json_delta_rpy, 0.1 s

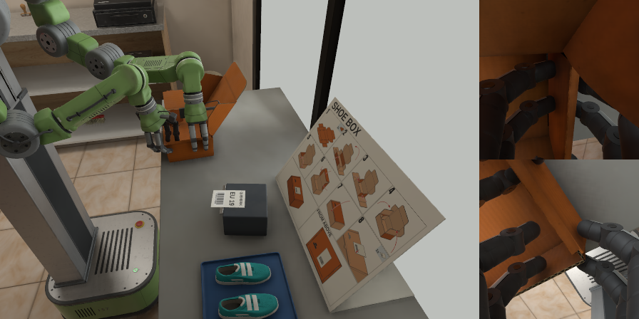R 387 -89 64, 25 10 -96, -51 -83 -22, 31, tips 18 -23 145, 18 24 145, -18 24 146, -18 -20 145. L 485 -99 46, 0 -25 -97, 5 -97 25, 3, tips 18 10 146, 18 -9 145, -18 -9 145, -18 10 145. Base. Camera 483 -938 658, 12 77 -63, 98 -18 -2

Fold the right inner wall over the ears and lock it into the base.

{"right": {"position": {"x": 3.3, "y": 0.4, "z": 0.4}, "grip": 0.33, "thumb": {"thumb_x": 0.0, "thumb_y": -1.3, "thumb_z": 0.9}, "index": {"index_x": 0.0, "index_y": -1.2, "index_z": 0.5}, "ring": {"ring_x": 0.0, "ring_y": 2.5, "ring_z": 0.7}}, "left": {"grip": 0.00}}
